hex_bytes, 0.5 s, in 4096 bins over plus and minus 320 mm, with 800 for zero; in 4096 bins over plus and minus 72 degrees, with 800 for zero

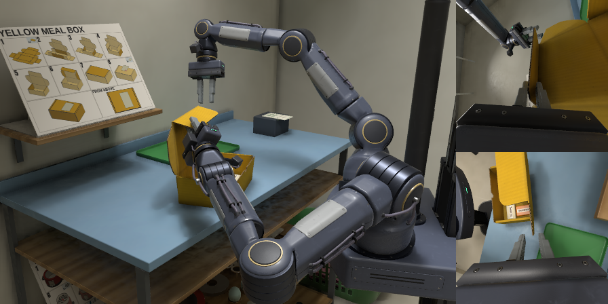R -69 292 1438, -1 92 -39, -95 11 28, 26. L -95 307 1174, -32 -33 89, -49 86 15, 15. Base. Camera 1346, 0 31 95, 100 -1 0

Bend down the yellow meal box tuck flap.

800800800800800800C347E77C681870F80B6DEDD5800800800
